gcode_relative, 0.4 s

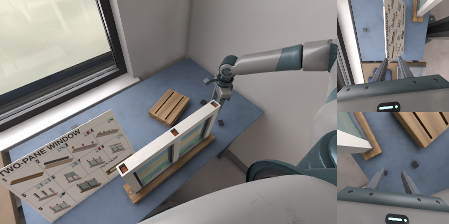R 523 -466 118, 0 0 -100, 95 -32 0, 62. L 460 350 405, 0 0 -100, -92 -39 0, 39. Base. Head -23 54. Camera 123 -29 809, 54 -23 -81, -39 -92 0

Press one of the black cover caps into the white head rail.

T1 G91 G1 X-30.6 Y-18.0 Z-42.0 A0.1 B0.2 C0.3 S61.6
T2 G91 G1 X-0.1 Y-0.3 Z0.2
